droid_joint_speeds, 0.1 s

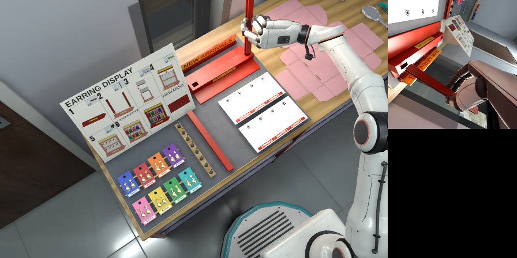R joints 32 50 65 66 78 144, 888 -233 222, 97 -2 -25, 2 100 -1, 17, tips 21 48 177, 33 87 178, 9 87 178, -14 60 80, -31 59 72. Torso joints 514. Base. Camera 340 356 1096, 31 -19 -93, -52 -86 0

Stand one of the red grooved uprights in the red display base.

[0.00, 0.01, 0.02, 0.01, 0.00, -0.03, 0.98, 0.000, 0.000, 0.000, 0.000, 0.000, 0.000, 0.000, 0.000, 0.000, 0.000, 0.000, 0.000, 0.000, 0.000, 0.000, 0.000, 0.000, 0.000, 0.00]
